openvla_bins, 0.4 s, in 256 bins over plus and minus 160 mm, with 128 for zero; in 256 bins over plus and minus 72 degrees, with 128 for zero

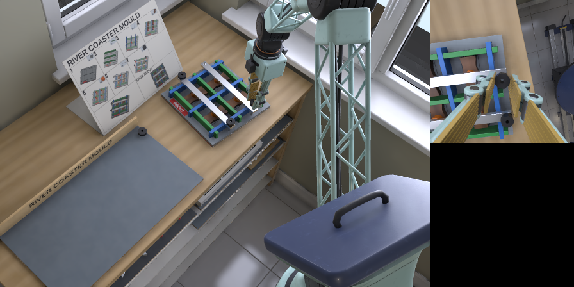R 139 -156 1780, -10 56 82, 45 76 -47, 28. Camera 2289, 9 -55 -83

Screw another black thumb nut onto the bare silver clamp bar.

129 129 132 128 128 128 2
